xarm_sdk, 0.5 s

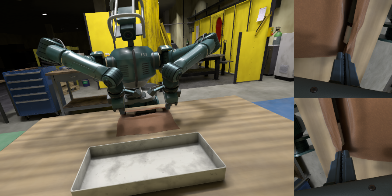R 355 -105 895, -49 5 -87, 86 -7 -50, 2. L 379 115 894, -50 5 -87, -86 9 50, 2. Base. Camera 1004 -79 1172, -93 14 -33, 18 98 -9
right.set_servo_cartesian([354.9, -104.9, 895.5, -150.2, -0.2, 84.9])
right.set_gripper_position(14)
left.set_servo_cartesian([378.8, 115.1, 894.4, 150.1, -0.1, -96.0])
left.set_gripper_position(13)
base.move(0.0, 0.0, 0.0)

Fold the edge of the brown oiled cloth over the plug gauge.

right.set_servo_cartesian([354.9, -104.9, 894.5, -150.6, -0.3, 85.1])
right.set_gripper_position(130)
left.set_servo_cartesian([378.8, 115.2, 892.4, 150.1, -0.2, -95.8])
left.set_gripper_position(129)
base.move(-0.1, 0.1, 0.0)
